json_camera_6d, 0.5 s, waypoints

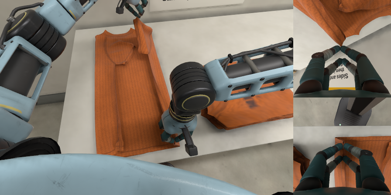R 84 112 415, 3 59 81, -99 15 -7, 0, tips 19 -5 132, 19 10 132, -19 8 132, -19 -6 132. L -37 -380 582, 20 0 98, -86 -48 18, 0, tips 18 3 132, 19 -12 133, -19 -5 131, -19 5 131. Base. Head 12 60. Camera 1295, 0 -49 -87
{"right": {"position": [0.084, 0.112, 0.415], "rotation": [0.162, 0.795, -0.584, -0.986, 0.147, -0.072], "gripper": 0.000, "thumb": [0.019, -0.005, 0.132], "index": [0.019, 0.010, 0.132], "middle": [-0.019, 0.008, 0.132], "ring": [-0.019, -0.006, 0.132]}, "left": {"position": [-0.037, -0.380, 0.582], "rotation": [-0.469, 0.878, 0.096, -0.859, -0.479, 0.181], "gripper": 0.000, "thumb": [0.018, 0.003, 0.132], "index": [0.019, -0.012, 0.133], "middle": [-0.019, -0.005, 0.131], "ring": [-0.019, 0.005, 0.131]}, "base": [0.000, 0.000, 0.000], "head": [0.202, 1.051]}

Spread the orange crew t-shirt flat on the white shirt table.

{"right": {"position": [0.059, 0.122, 0.424], "rotation": [0.160, 0.794, -0.586, -0.987, 0.147, -0.071], "gripper": 0.000, "thumb": [0.019, 0.010, 0.124], "index": [0.019, -0.011, 0.120], "middle": [-0.019, -0.014, 0.120], "ring": [-0.019, 0.016, 0.120]}, "left": {"position": [-0.109, -0.349, 0.609], "rotation": [-0.628, 0.779, -0.006, -0.769, -0.618, 0.163], "gripper": 0.000, "thumb": [0.018, -0.013, 0.124], "index": [0.019, 0.013, 0.120], "middle": [-0.019, 0.015, 0.120], "ring": [-0.019, -0.014, 0.120]}, "base": [0.000, 0.000, 0.000], "head": [0.201, 1.051]}
